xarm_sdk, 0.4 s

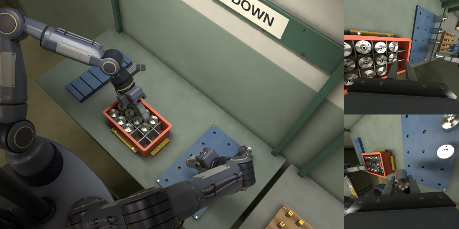R 417 -284 163, 0 59 -81, 0 -81 -59, 35. L 424 -21 150, 0 -58 -81, 0 -81 58, 21. Base. Camera 79 -458 1138, 37 32 -87, 69 -72 3
right.set_servo_cartesian([416.9, -283.8, 163.2, -144.0, 0.0, -0.1])
right.set_gripper_position(269)
left.set_servo_cartesian([424.3, -21.1, 150.1, 144.5, -0.2, 0.0])
left.set_gripper_position(159)
base.move(0.0, 0.0, 0.0)

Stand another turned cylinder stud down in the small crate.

right.set_servo_cartesian([423.2, -210.4, 174.5, -126.0, -0.1, -0.1])
right.set_gripper_position(0)
left.set_servo_cartesian([428.3, -11.1, 164.5, 126.1, 0.0, -0.3])
base.move(0.0, 0.1, 0.0)
